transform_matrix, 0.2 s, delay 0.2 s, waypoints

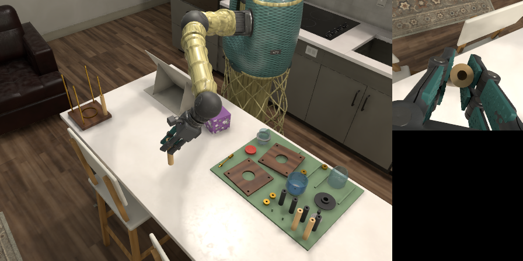R 931 -637 400, -11 -57 -82, -99 11 6, 19. Base. Camera 1785 -664 1250, -73 11 -67, 14 99 1
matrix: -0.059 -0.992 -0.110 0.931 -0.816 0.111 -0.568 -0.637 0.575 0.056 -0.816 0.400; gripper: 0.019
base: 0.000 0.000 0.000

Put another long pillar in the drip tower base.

matrix: -0.056 -0.993 -0.103 0.928 -0.821 0.105 -0.562 -0.640 0.569 0.053 -0.821 0.400; gripper: 0.000
base: 0.000 0.000 -0.136
